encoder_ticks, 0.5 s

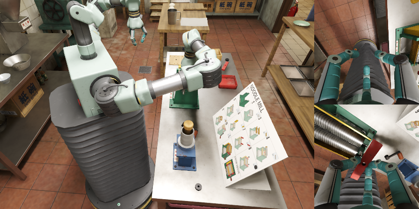R joints 103 21 -96 97 -112 107 -18, 489 -60 208, 0 0 -100, -51 -86 0, 14, tips 0 -23 146, 5 9 142, -6 9 142. L joints 131 65 -103 124 -106 125 2, 347 316 311, 0 0 -100, 97 -25 1, 44, tips 0 30 147, 25 -14 146, -26 -15 146. Torso joints 367. Base. Camera -22 -775 853, 30 66 -69, 90 -43 -3
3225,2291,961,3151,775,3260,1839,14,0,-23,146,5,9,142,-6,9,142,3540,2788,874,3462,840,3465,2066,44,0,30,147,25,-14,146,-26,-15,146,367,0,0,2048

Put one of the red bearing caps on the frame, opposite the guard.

3213,2293,968,3153,767,3241,1851,0,0,4,131,-13,-7,126,12,-8,126,3540,2788,874,3462,840,3465,2066,44,0,30,147,26,-15,146,-26,-15,146,367,0,0,2048
